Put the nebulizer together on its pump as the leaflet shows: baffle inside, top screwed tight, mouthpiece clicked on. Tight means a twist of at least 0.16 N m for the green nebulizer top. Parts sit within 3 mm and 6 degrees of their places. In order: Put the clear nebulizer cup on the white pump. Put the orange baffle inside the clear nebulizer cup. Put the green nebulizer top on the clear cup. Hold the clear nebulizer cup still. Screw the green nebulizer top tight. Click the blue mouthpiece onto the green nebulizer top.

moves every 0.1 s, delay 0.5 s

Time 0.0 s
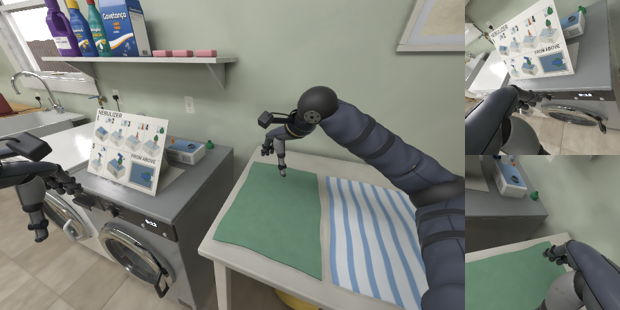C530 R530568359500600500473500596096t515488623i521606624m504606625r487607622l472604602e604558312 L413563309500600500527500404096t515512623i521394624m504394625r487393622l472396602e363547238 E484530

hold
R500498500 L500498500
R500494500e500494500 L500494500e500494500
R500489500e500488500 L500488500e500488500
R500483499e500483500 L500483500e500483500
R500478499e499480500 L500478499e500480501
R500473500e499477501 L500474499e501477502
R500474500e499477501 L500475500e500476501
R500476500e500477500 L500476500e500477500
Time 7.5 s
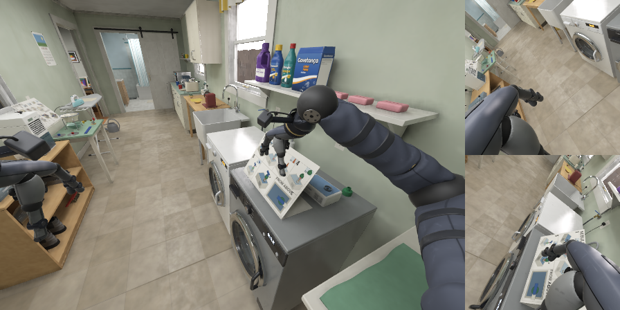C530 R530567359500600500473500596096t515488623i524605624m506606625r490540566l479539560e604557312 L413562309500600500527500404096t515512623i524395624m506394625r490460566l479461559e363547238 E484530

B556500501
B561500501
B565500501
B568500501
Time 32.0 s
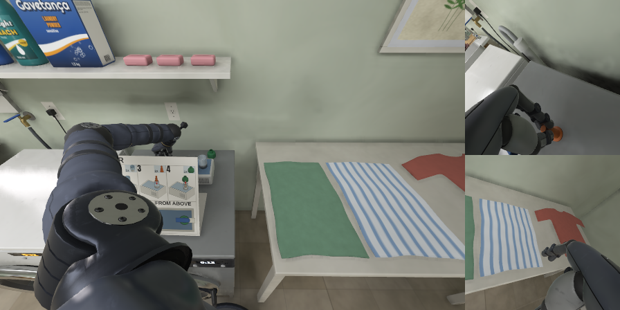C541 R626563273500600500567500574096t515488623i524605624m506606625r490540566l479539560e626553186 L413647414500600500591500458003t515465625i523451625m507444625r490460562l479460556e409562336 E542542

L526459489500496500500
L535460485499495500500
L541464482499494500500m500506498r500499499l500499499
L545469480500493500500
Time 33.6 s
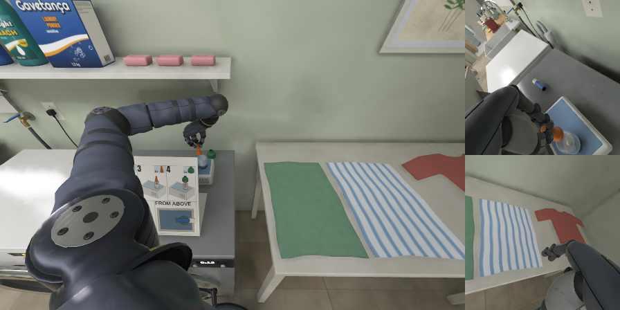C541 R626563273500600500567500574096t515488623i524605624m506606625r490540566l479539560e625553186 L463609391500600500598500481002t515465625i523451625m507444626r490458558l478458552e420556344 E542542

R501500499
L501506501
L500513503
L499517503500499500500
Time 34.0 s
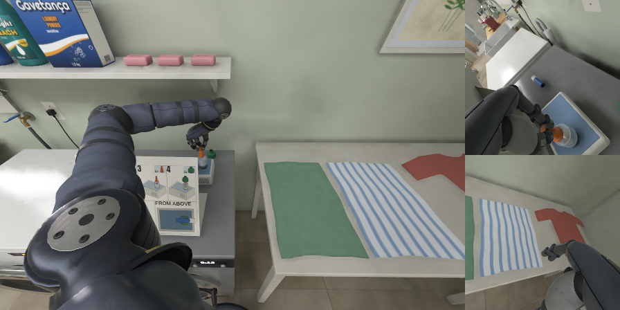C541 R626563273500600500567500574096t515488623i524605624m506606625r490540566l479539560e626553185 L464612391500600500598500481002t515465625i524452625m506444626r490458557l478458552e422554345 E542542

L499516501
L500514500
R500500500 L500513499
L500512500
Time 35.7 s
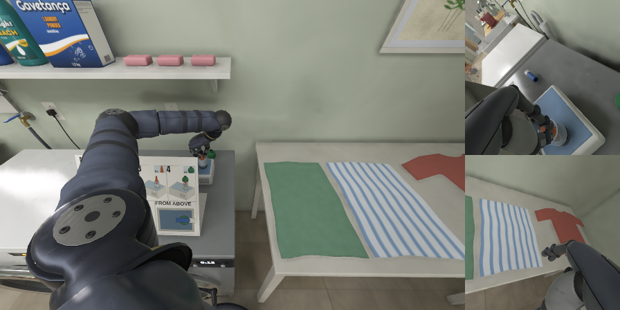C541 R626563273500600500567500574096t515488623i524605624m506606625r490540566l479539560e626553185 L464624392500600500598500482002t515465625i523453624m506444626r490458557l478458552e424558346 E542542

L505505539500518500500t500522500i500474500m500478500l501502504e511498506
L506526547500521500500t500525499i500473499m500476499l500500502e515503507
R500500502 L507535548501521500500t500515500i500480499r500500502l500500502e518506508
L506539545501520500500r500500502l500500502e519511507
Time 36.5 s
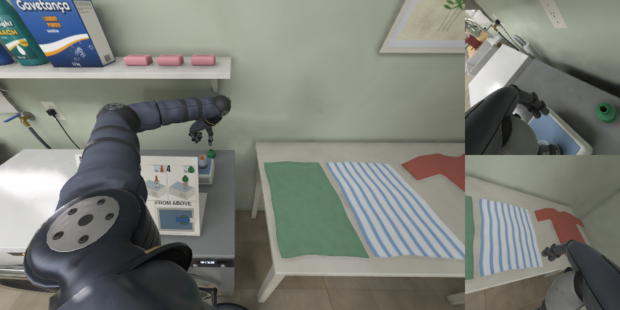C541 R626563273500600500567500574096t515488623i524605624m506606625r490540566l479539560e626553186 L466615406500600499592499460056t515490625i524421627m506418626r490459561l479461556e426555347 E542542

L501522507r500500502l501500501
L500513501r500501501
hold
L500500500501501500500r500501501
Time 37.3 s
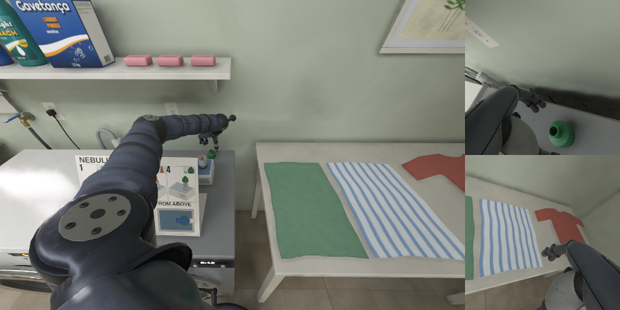C541 R626563273500600500567500574096t515488623i524605624m506606625r490540566l479539560e626553185 L469641428500600499573500432073t515497625i524410626m506409625r490459565l479461559e441565351 E542542

L499521499t500496500i500503500m500505500
L500522500t500496500i500504500m500505500
L499520500m500505500
L499517500t500496500i500504500m500505500
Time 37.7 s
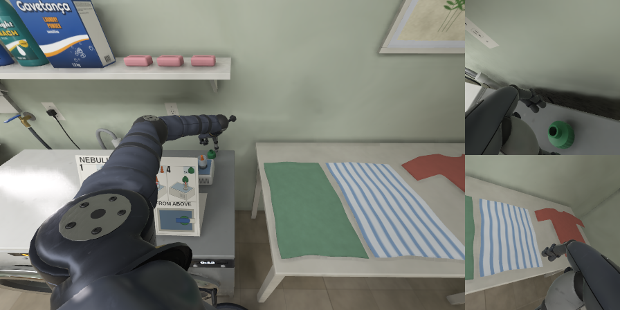C541 R626563273500600500567500574096t515488623i524605624m506606625r490540566l479539560e626553185 L469641428500600500572500431072t515497625i524410626m506410625r490460566l479461559e440565351 E542542

L500511499t500497500i500504500m500505500
Lt500496500i500504500m500505500
L500500500t500496500i500504500m500505500
Lt500496500i500505500m500505500
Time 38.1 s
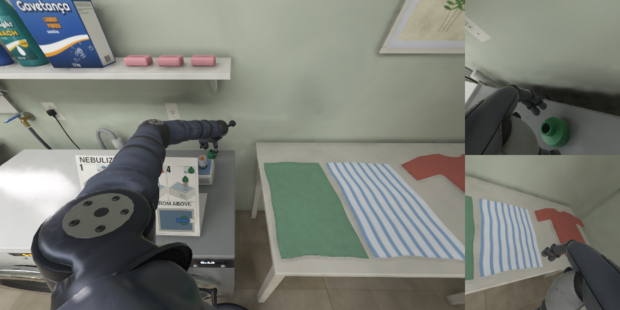C541 R626563273500600500567500574096t515488623i524605624m506606625r490540566l479539560e626553185 L469649428500600500572500431063t515493625i524414626m506417625r490460566l479461559e443569351 E542542

L500500500t500496500i500505500m500505500
Lt500496500i500506500m500505500
Lt500501500i500506500m500499500
L500501500i500506500m500499500
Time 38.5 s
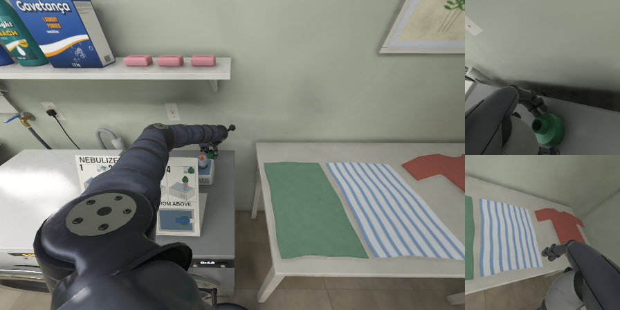C541 R626563273500600500567500574096t515488623i524605624m506606625r490540566l479539560e626553185 L469654428500600500572500431053t515489625i524419626m506423625r490460566l479461559e445572350 E542542

Lt500499500i500502500m500501500
Lt500492499i500502499m500504499r500500499
Lt501486498i499504498m500506498r500500497l500500498
Lt501484498i499506499m500507498
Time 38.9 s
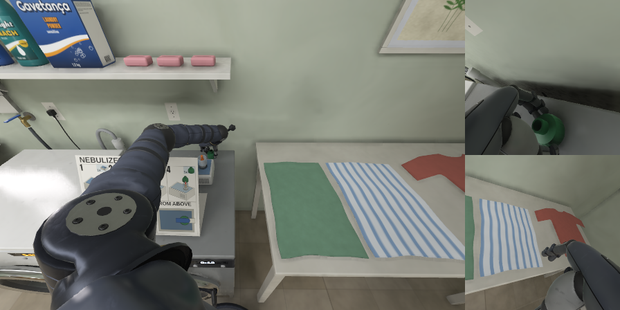C541 R626563273500600500567500574096t515488623i524605624m506606625r490540566l479539560e626553185 L469654428500600500572500431045t515486625i524425626m506427626r490460566l479461559e445572350 E542542

L500499500t501486498r500500497l501500497
L500493500i499507499m500508498r500500497
L500485499l501499498e494489502
L501475495500498500500r500500497l500500498
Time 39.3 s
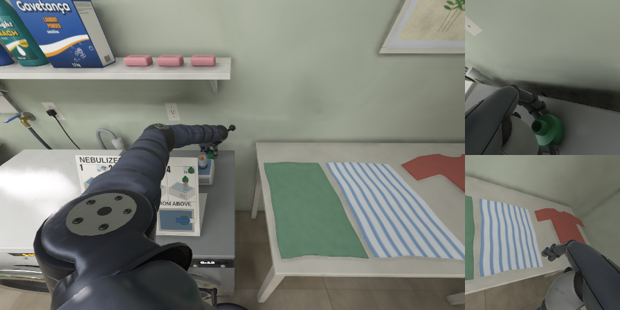C541 R626563273500600500567500574096t515488623i524605624m506606625r490540566l479539560e626553185 L469654428500600500572500431043t515486625i524428626m506428625r490460566l479461559e445572350 E542542

L504466490500495500500
L508461481500491500500r500500497l500500498
L511458473500488500500
L513458468500486500500r499499498l500499498
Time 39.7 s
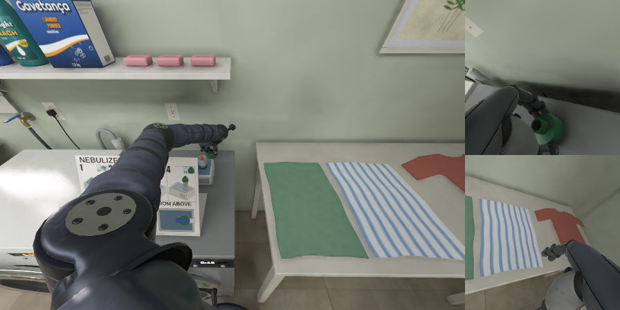C541 R626563273500600500567500574096t515488623i524605624m506606625r490540566l479539560e626553185 L469652428500600500572500431041t515484624i524428626m507428625r491460562l479461556e444571350 E542542

L514458466499485500500
L515459465499485500500e497485500
L514459465499485500500r500499499l500499499e500486501
L513460464499484500500e501489501
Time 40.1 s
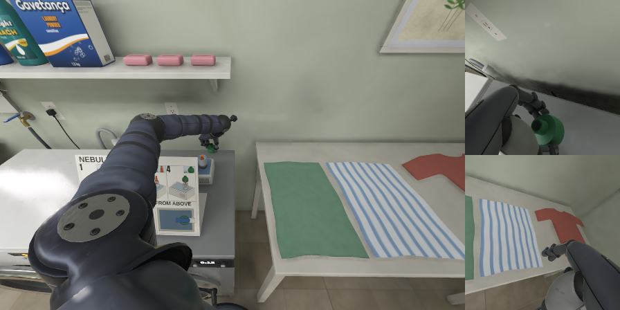C541 R626563273500600500567500574096t515488623i524605624m506606625r490540566l479539560e626553186 L471637422500600501579501438041t515485624i524428625m507428625r491460559l479460554e439564351 E542542

L510461464499482500500e502486502
Re501501501 L495474468499480500500r500499499l500499499e495482499
L477491474499478500500e485482494
L466506483498481500500e480489492
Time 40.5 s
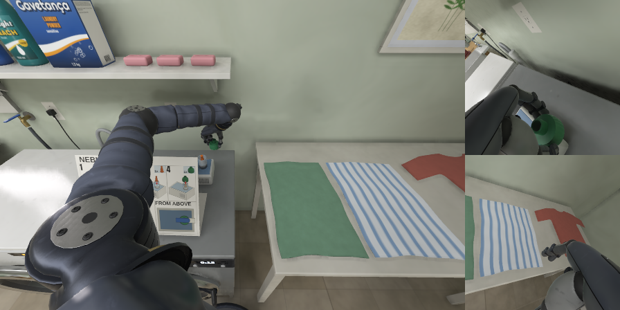C541 R626563273500600500567500574096t515488623i524605624m506606625r490540566l479539560e626553186 L477619408500600501590501456041t515485624i524428625m507428625r490459558l479459552e435558350 E542542

L466514493498486500500
L474515498499491500500
R501500500 L483511500500494500500
L492505500500497500500
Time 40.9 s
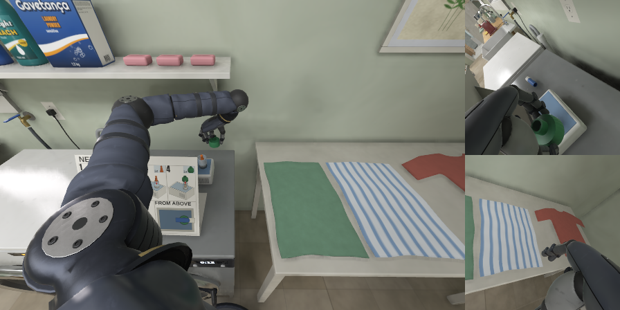C541 R626563273500600500567500574096t515488623i524605624m506606625r490540566l479539560e625553186 L477606394500600501598500482041t515485624i524428625m507428625r490458556l478458551e434551350 E542542

hold
L500500499
hold
hold
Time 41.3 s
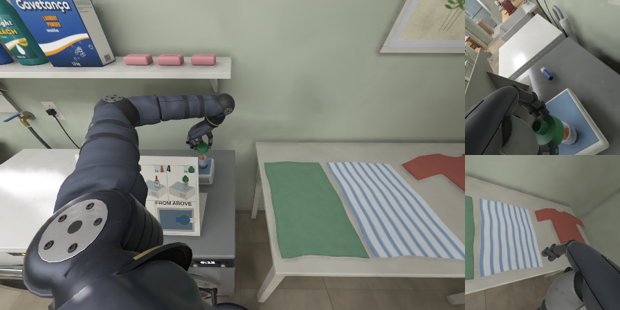C541 R626562273500600500567500574096t515488623i524605624m506606625r490540566l479539560e626553186 L465611390500600500600500501041t515485624i524428625m507428625r490458556l478458551e427550347 E542542

R499500501
L503500500 B500500502
R499500501 B500500504
R499500503500499500500 L503500501500501500500 B500500506
R498500505 L503500501 B500500508
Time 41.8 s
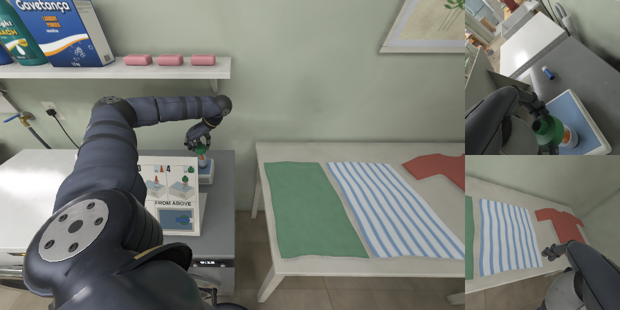C541 R626563273500600500567500574096t515488623i524605624m506606625r490540566l479539560e626553186 L464612391500600500600500503041t515485624i524428625m507428625r490458556l478458551e425550347 E542542

R498499505500499500500 L505500501500501500500 B500500510
R498500504 L508500501500501500500 B500500511
R499500503500499500500 L510499501500502500500 B500500512
R499500503 L513499501500502500500 B500500514
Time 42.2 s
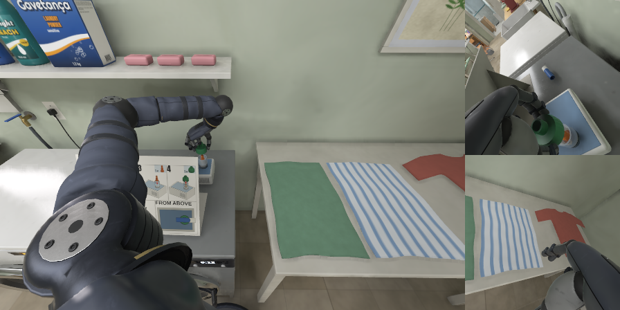C541 R626563273500600500567500574096t515488623i524605624m506606625r490540566l479539560e626553186 L464612391500600500600500503041t515485624i524428625m507428625r490458556l478458551e426550347 E542542

R499500503 L514500502500502500500 B500500516
R498500504500499500500 L515500502500503500500 B500500517
R498500504 L517500502500503500500 B500500518
R498499503 L519500502500503500500 B500500519
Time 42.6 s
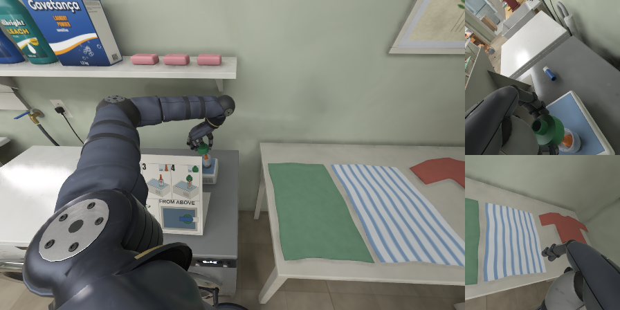C541 R625563275500600500566500575096t515488623i524605624m506606625r490540566l479539560e626553188 L467612391500600500600500501041t515485624i524428625m507428625r490458556l478458551e428550347 E542542

R499499502 L521500501500504500500 B500500521
R499500502 L523500501500504500500 B500500522
R499500502500499500500 L523500501500504500500 B500500522
L525500501500504499500 B500500522
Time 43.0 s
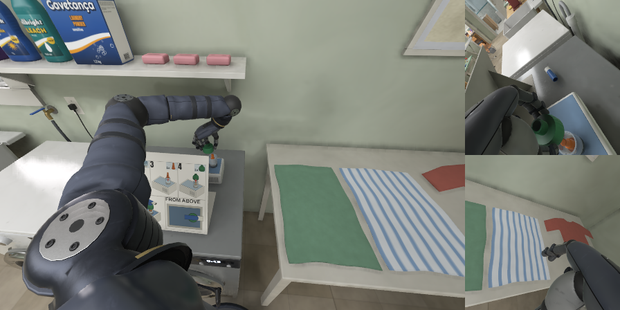C541 R625563277500600500565501576096t515488623i524605624m506606625r490540566l479539560e626553189 L473612392500600500600500497041t515485624i524428625m507428625r490458556l478458551e432550349 E542542

R500500501 L526499500500504499500 B500500524
R499500501 L526499499500504500500 B500500525
R499500502 L526500499500505500500e522496503 B500500525
L528500499501505500500 B500500524
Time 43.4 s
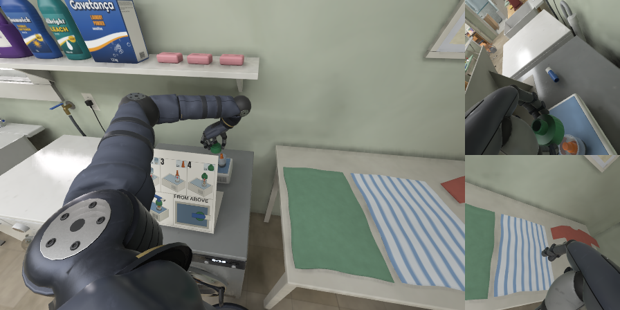C541 R624563278500600500565501576096t515488623i524605624m506606625r490540566l479539560e626553191 L481612392500600500600500492041t515485624i524428625m507428625r490458556l478458551e439550352 E542542

L529499499501505500500 B500500524
L529500498500505500500 B500500524
L529500497500505500500 B500500525
L528500497500505500500 B500500524
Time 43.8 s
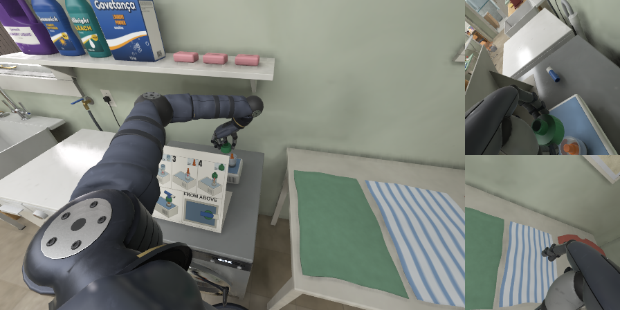C541 R624563279500600500564501577096t515488623i524605624m506606625r490540566l479539560e626553191 L492612393500600500599500486041t515485624i524428625m507428625r490458556l478458551e448550353 E542542

L528500497500505499500 B500500524
R500500499 L528500496500505499500 B500500523
L527500495500504500500 B500500522
R501500498 L527500495500504500500 B500500521
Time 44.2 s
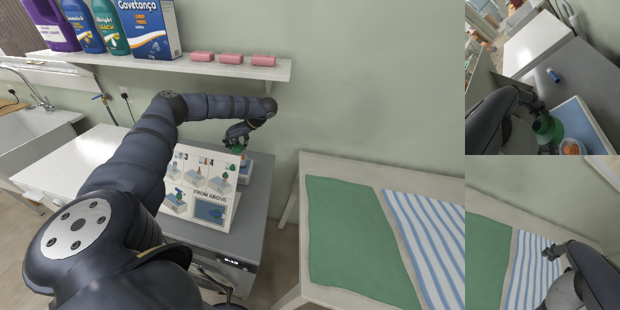C541 R624563279500600499564501577096t515488623i524605624m506606625r490540566l479539560e626553192 L505612392500600500598500479041t515485624i524428625m507428625r490458556l478458551e458550354 E542542

R501500498 L526500495500505500500 B500500521
R500500498 L524500495500505500500 B500500520
R500500498 L523499494501504500500e519496495 B500500518
R501499497500501500500 L522499494501503500500 B500500517
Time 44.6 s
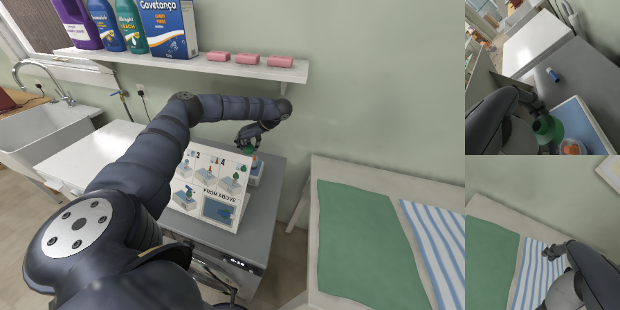C541 R624563279500600499564501577096t515488623i524605624m506606625r490540566l479539560e626553191 L517612391500600500596500472041t515485624i524428625m507428625r490458556l478458551e469550354 E542542

R502500496 L521499494500503500500 B500500516
R502500496 L519501494500504500500 B500500514
R501500497500501500500 L518500495500504500500 B500500512
R501500497 L516500495500503500500 B500500511
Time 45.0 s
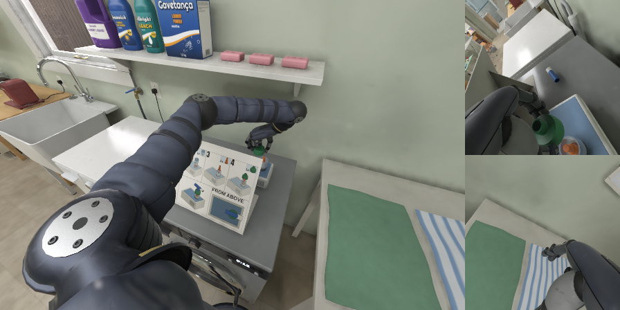C541 R624563278500600500564501577096t515488623i524605624m506606625r490540566l479539560e626553191 L528612389500600500594500465041t515485624i524428625m507428625r490458556l478458551e478551352 E542542

R501500497 L514500496500502499500 B500500510
R501500497 L512500496500502499500 B500500508
R501500496500501500500 L511499496500502500500 B500500506
R501500495 L510499496 B500500504
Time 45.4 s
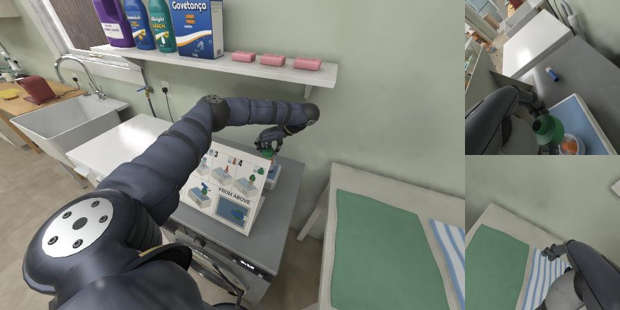C541 R625563277500600500565500576096t515488623i524605624m506606625r490540566l479539560e626554190 L537612386500600500592500460041t515485624i524428625m507428625r490458556l478458551e486551350 E542542

R501500495500501500500 L508499497500501500500
R501500496500501500500 L506500498
R501500497 L504500499500501500500
R501500498 L502500499
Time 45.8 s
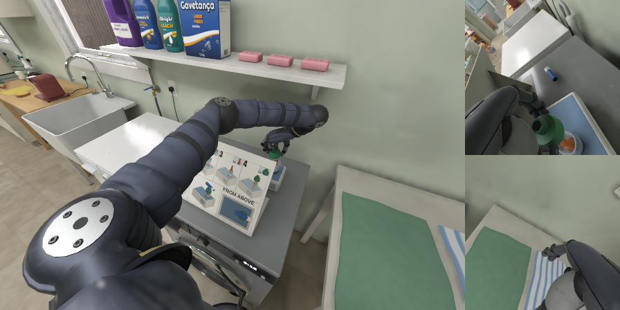C541 R625563276500600500565500576096t515488623i524605624m506606625r490540566l479539560e626554188 L543612384500600500590500457041t515485624i524428625m507428625r490458556l478458551e492551348 E542542

R500499498 L501500499
R500499499
hold
hold
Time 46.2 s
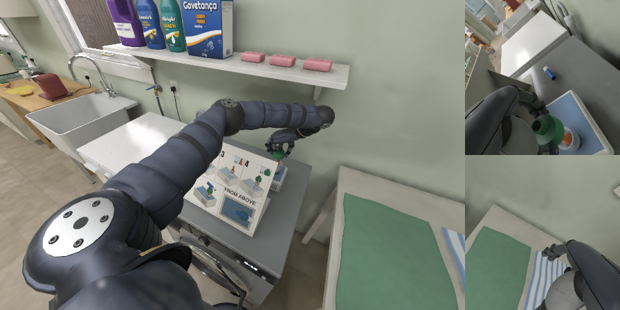C541 R626563274500600500567500575096t515488623i524605624m506606625r490540566l479539560e626554187 L547612383500600500590500456041t515485624i524428625m507428625r490458556l478458551e495552347 E542542

R495504507502500502500t500502501i500496501m500498500
R490510515504501503500t500510501i500486501m500489500
R484516524505501505500t500511501i500486501m500488500
R479520531507501507500t500513501i500490500m500488500
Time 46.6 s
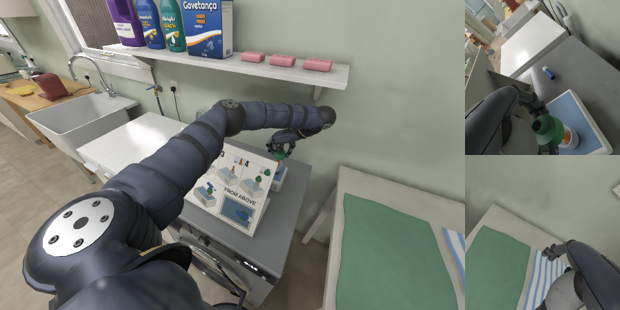C541 R626563273500600500567500575096t515488623i524605624m506606625r490540566l479539560e626554186 L548612383500600500589500455041t515485624i524428625m507428625r490458556l478458551e496552346 E542542

R474525537509502509500t500505500m500495500
R471528541510502510500i500501500m500499500
R470529542511502510500t500509500i500495500m500495500r500500499l500500499
R470528542511502510500t500502500i500499500m500497500r500501500
